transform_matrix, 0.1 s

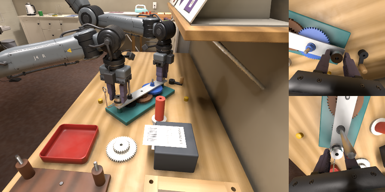R 419 -103 89, 0 0 -100, 96 -28 0, 37. L 580 107 77, 0 1 -100, 48 88 1, 37. Base. Camera 560 -580 409, -8 84 -54, 100 9 0
right matrix: 0.280 0.960 0.003 0.419 0.960 -0.280 0.000 -0.103 0.000 0.003 -1.000 0.089; gripper: 0.037
left matrix: -0.876 0.483 0.004 0.580 0.483 0.876 0.006 0.107 -0.001 0.008 -1.000 0.077; gripper: 0.037
base: 0.000 0.000 0.000

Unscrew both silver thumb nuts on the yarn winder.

right matrix: 0.685 0.728 0.002 0.420 0.728 -0.685 -0.001 -0.104 0.000 0.003 -1.000 0.089
left matrix: -0.561 0.828 0.007 0.580 0.828 0.561 0.004 0.107 -0.001 0.008 -1.000 0.077
